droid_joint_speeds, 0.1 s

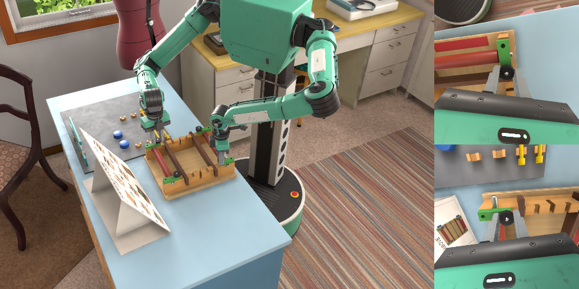R joints 41 32 -47 100 51 -105 163, 568 -197 109, 0 0 -100, -90 43 0, 25. L joints 88 27 -114 103 82 -67 -152, 528 89 109, -1 0 -100, 76 65 0, 26. Torso joints 780. Base. Camera 1602 760 1267, -64 -41 -65, -54 84 0

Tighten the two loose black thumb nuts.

[0.00, 0.00, 0.00, 0.00, 0.00, 0.00, -0.01, 0.68, 0.00, 0.00, 0.00, 0.00, 0.00, 0.00, 0.00, 0.84, 0.000, 0.000, 0.000, 0.00]
